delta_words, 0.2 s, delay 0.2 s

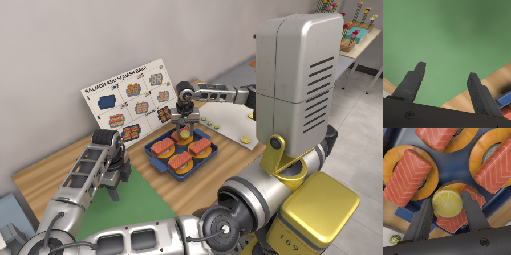R -11 665 729, 1 100 0, -100 1 -8, 42. L -211 633 429, 0 100 0, 18 0 98, 62. Base. Camera 755, 2 65 76, 100 -3 0

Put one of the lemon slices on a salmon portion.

R left 84 down 8 near 28 tipaway 0 close 3 L right 0 tipaway 0
